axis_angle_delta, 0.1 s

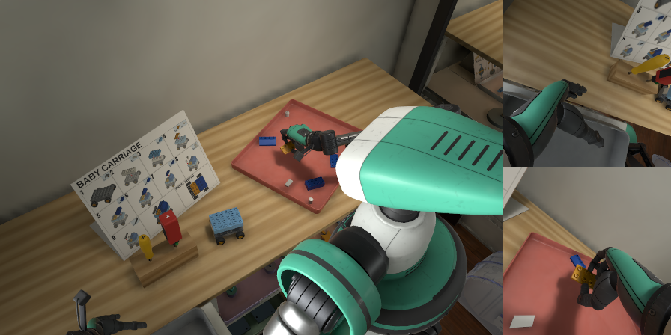R 523 -289 93, 31 -5 -95, 94 -14 31, 16, tips 16 25 107, 17 67 108, 6 46 62, -10 43 56, -22 42 50. L 382 479 150, -20 -74 -64, -77 -29 57, 96, tips 15 12 123, 21 -106 124, 4 -106 125, -13 -107 122, -28 -104 102. Base. Camera -112 535 1225, 45 -45 -77, -71 -70 0

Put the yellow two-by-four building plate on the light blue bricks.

right position: -0.2 6.6 0.5; rotation: -0.14 -0.04 0.99 12.9; gripper: 0.1; thumb: 0.0 1.0 -0.4; index: 0.2 -1.1 -0.5; middle: 0.0 0.0 0.0; ring: 0.0 -0.1 0.0; little: 0.1 0.0 0.0
left position: 0.0 0.0 0.0; thumb: 0.0 0.0 0.0; index: 0.0 0.0 0.0; middle: 0.0 0.0 0.0
base: 0.0 0.0 0.0
